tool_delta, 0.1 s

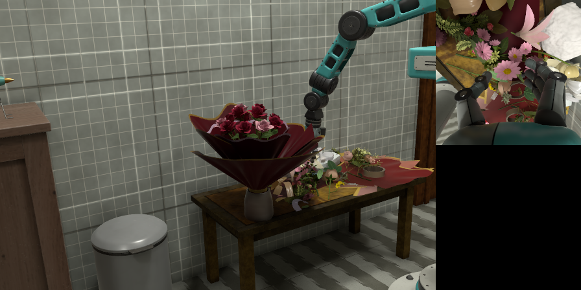R 333 483 1589, -10 99 9, -18 -11 98, 54, tips 0 -35 122, 19 33 123, 0 34 123, -19 34 124. Camera 604, -1 25 97, 100 6 0

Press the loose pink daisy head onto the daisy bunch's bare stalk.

R500503497500501500489t500507500i500493501m500493500r500493500
